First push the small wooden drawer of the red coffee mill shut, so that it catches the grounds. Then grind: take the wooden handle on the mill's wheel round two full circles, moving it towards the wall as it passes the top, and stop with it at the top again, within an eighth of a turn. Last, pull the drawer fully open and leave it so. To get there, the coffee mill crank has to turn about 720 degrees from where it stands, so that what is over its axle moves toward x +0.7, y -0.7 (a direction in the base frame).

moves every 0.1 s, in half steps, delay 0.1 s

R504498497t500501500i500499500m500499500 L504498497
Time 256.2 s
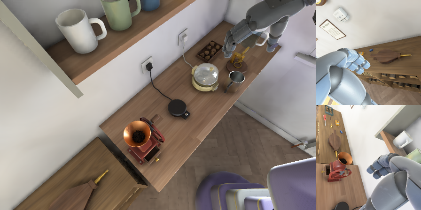C561 R554571321500600499400500499083t517489604i526592607m507592607e626572355 L506604219501600500600499501083t517511604i526408607m507408607e555580151

R495508497489504494500t500511501i500488500m500488500e502498500
R483526497473512485500e482520499
R472540493457520480500t500515501i500489500m500489500e465540497
R462552485448524475500t500513500i500489500m500489500e462544495
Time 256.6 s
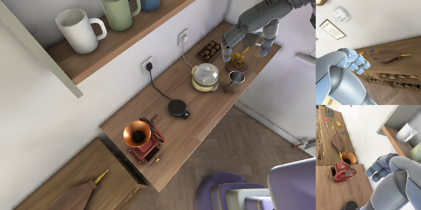C561 R551575320508599485400508504067t517499605i526581607m507581607e624573355 L506604219501600500600499501083t517511604i526408607m507408607e555580151

R459556477446524474500t500512500i500488500m500488500e473542495 L502496498
R457558468444526474500t500505500i500490500m500490500
R458558461442528475500t500504500i500495500m500495500
R457560457442528476500t500505499i500497499
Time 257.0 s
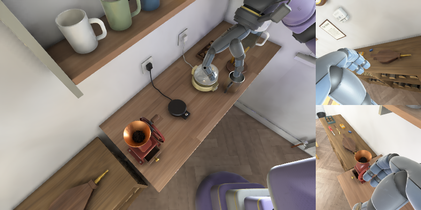C561 R541587314519580443407533515042t517511606i526569607m507569607e618583354 L506603220501600500600499501083t517511604i526408607m507408607e555580151

R457562455443528478500t501517498i500490498m500495499
R459562455443530478500t500504500i500495499m500497499
R463560456443532478500t500496500i500501500m500501500
R465562454442532476500t499492501
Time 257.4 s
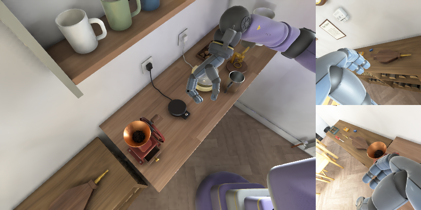C561 R533599305516549414416553515027t517521605i526563606m507563606e615596351 L506604219501600500600499501083t517511604i526408607m507408607e555580151

R467562457443534478500
R472562461445534478500
R475562466445534478500t500499500
R477562468447536478500
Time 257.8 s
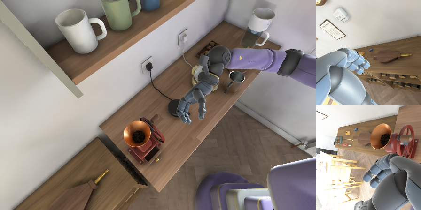C561 R523614294493501400433574505038t516513606i526567606m507567606e616612346 L506604219501600500600499501083t517511604i526408607m507408607e555580151

R480562471447536478500
R484562472447538478500
R487562476447538478500
R488560478447538480500
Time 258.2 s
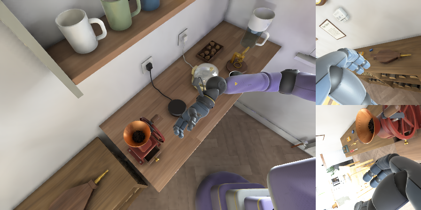C561 R518628289463466414446584490038t516513606i526567606m507567606e622628336 L506604219501600500600499501083t517511604i526408607m507408607e555580151

R490562478447538480500
R492560477447540480500
R492556479448540482500
R493556477448540482500
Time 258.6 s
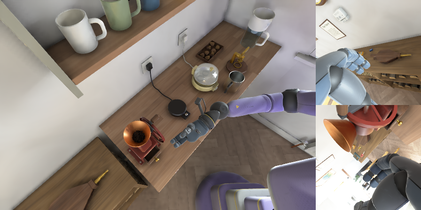C561 R515641285435445448453583470038t516513606i526567606m507567606e629641323 L506603219501600500600499501083t517511604i526408607m507408607e555580151

R491552475448540482500
R491550473448542482500
R489544474448542482500
R488542470446542482500
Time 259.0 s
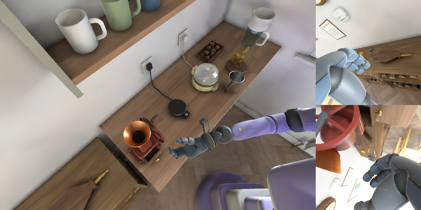C561 R512653281417444495452574453038t516513606i526567606m507567606e632650306 L506604219501600500600499501083t517511604i526408607m507408607e555580151

R484536470448542482500
R482534471449542479500e461510459
R478532472449540477500e452508454
R476530472448540475500e443504456
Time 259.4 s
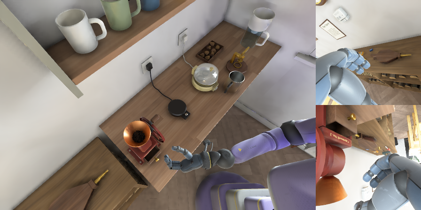C561 R507662276416464541445560442038t516513606i526567606m507567606e627653294 L506604219501600500600499501083t517511604i526408607m507408607e555580151

R476528472450540473500e430496467
R477528476452540471500e424488476
R480526481453536466500e422482485
R483526485452532464500e424476494
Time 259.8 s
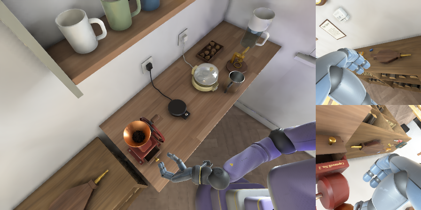C561 R502669271430502571439550438038t516513606i526567606m507567606e614653287 L506603219501600500600499501083t517511604i526408607m507408607e555580151

R489518488466522474500e443480501
R497506494486508489500
R502500500495502497500
hold
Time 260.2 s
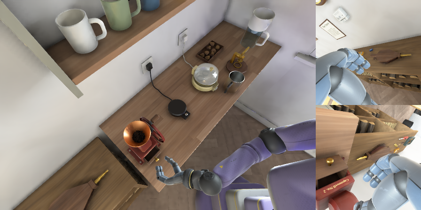C561 R500674269442527577438547437038t516513606i526567606m507567606e603649286 L506604219501600500600499501083t517511604i526408607m507408607e555580151

hold
hold
R502496500
R504494499
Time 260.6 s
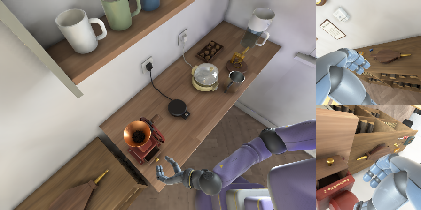C561 R500674269442528577438547437038t516513606i526567606m507567606e603649286 L506603219501600500600499501083t517511604i526408607m507408607e555580151

hold
hold
hold
R502498500
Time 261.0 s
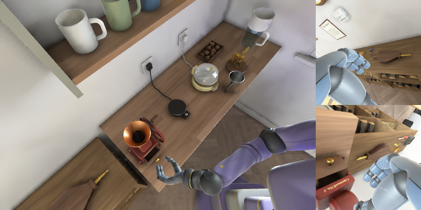C561 R500673269442528577438547437038t516513606i526567606m507567606e603649286 L506603219501600500600499501083t517511604i526408607m507408607e555580151

R502506500e496508501 L504508499e501526506
R502522500e496524501 L504524499e502556512
R502536500e498538498 L502538498e503574516
R502548500e498542498 L502548498e503580516
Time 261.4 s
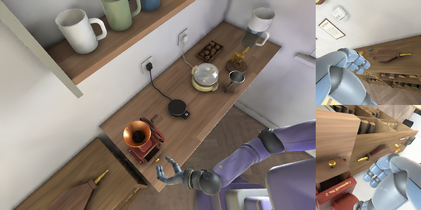C561 R500677269442528577438547437038t516513606i526567606m507567606e603652286 L506607219501600500600499501083t517511604i526408607m507408607e555586152

R504550499e498542498 L502550498e503576514
R504542499e498540498 L504544499e502566512
R502536498e498540498 L504536499e502558512
R502534498e496540499 L504534499e502556512
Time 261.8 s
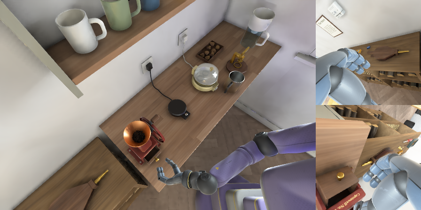C561 R500688269442528577438547437038t516513606i526567606m507567606e603661286 L506618219501600500600499501083t517511604i526408607m507408607e556603155

R502536500e496540501 L502538500e502558512
R502536500e496540501 L502538500e503560514
R502530500e496540501 L504530497e503558516
R502516500e496536501 L504518497e502548520
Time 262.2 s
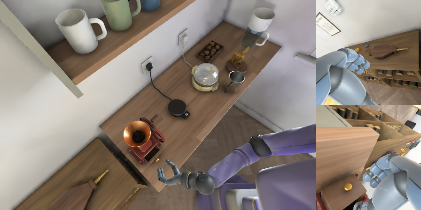C561 R500696269442528577438547437038t516513606i526567606m507567606e603670286 L506626219501600500600499501083t517511604i526408607m507408607e556616157

Le503530518
L504496499
hold
hold
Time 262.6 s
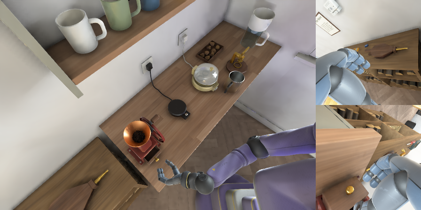C561 R500698269442527577438547437038t516513606i526567606m507567606e602675287 L506628219501600500600499501083t517511604i526408607m507408607e557623161

hold
R490512510e485492515
R476524525e473484528
R465528539
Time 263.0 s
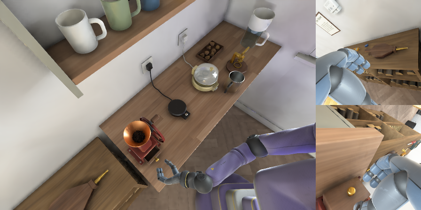C561 R499699270442527577438547437038t516513606i526567606m507567606e601674288 L506628219501600500600499501083t517511604i526408607m507408607e557623161

R458522545
R458512545
R463502540
R470498534
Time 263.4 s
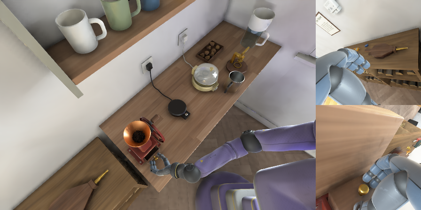C561 R489705280442527577438547437037t516513606i526566606m507566606e595671291 L506628219501600500600499501083t517511604i526408607m507408607e557623161

R477498527m500502501
R487498517
hold
Rm500504501
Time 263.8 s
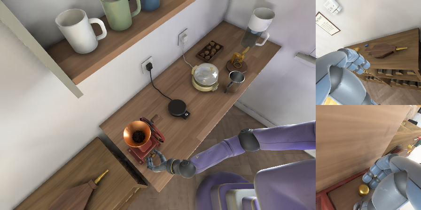C561 R486705283441528576439546436036t516513606i526565606m507565606e592668293 L506628219501600500600499501083t517511604i526408607m507408607e557623160

hold
R496496511t500498500i500504501m500507502
R510494498504502499500m500508502
R528490484506500499500m500509502
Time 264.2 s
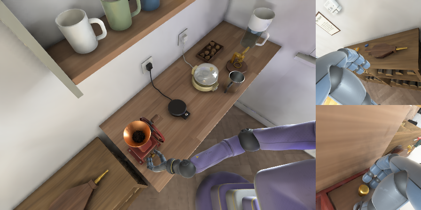C561 R486705283441528576439546436036t516513606i526565606m507565606e592668293 L506628219501600500600499501083t517511604i526408607m507408607e557623161

R543484471515494493500m500505501
R552472472526488487500m500501500
R552462486530484484500m500499500
R547458501530484484500
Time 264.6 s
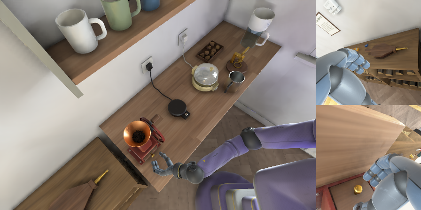C561 R495700278438521575447559439043t516511606i526570607m507570607e596670295 L506628219501600500600499501083t517511604i526408607m507408607e557623161

R541454510530484486500
R536452517530484486500
R536450519530484484500
R536450519531484484500
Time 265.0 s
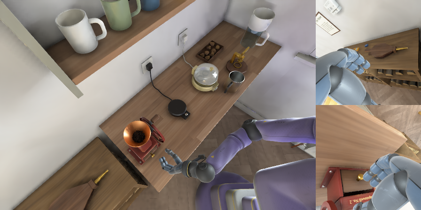C561 R503691281430512571462577449042t516511606i526569607m507569607e599669303 L506629219501600500600499501083t517511604i526408607m507408607e557623160

R536450517532484486500
R534448520530484486500
R532448520530484486500
R531448523530484486500
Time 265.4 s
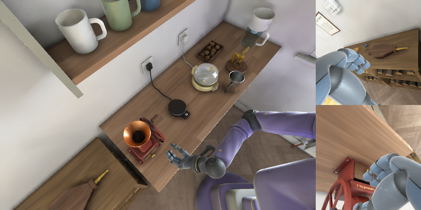C561 R510680286423505563477591464042t516511606i526569607m507569607e600665313 L506628219501600500600499501083t517511604i526408607m507408607e557623160

R525448524530484484500
R516446528530486484500
R504446530530486486500
R496448531530484486500
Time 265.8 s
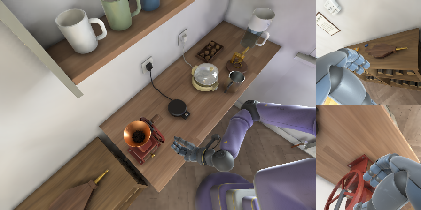C561 R514670291416501555489598482042t516511606i526569607m507569607e598658322 L506628219501600500600499501083t517511604i526408607m507408607e557623161

R484452534530484486500
R476458533528484486500
R473466530526486487500
R476472523520490490500
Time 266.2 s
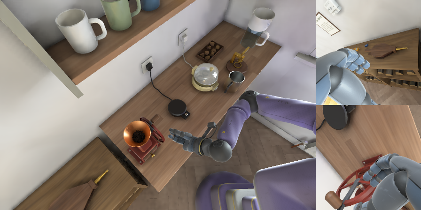C561 R509659299410500543502600506042t516511606i526569607m507569607e595650328 L506628219501600500600499501083t517511604i526408607m507408607e557623161

R486484511511494494500
hold
hold
R504496497
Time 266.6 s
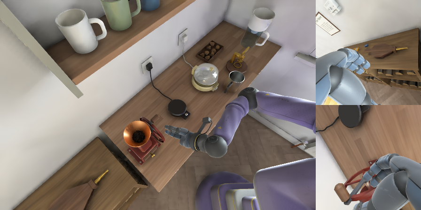C561 R506657301408500539506599514042t516511606i526569607m507569607e593646330 L506628219501600500600499501083t517511604i526408607m507408607e557623160

hold
hold
hold
R503496495
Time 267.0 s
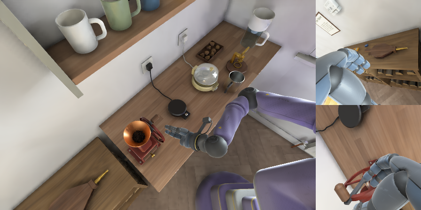C561 R506657301408500539506599513042t516511606i526569607m507569607e593646330 L506628219501600500600499501083t517511604i526408607m507408607e557623160

hold
hold
hold
R483498516
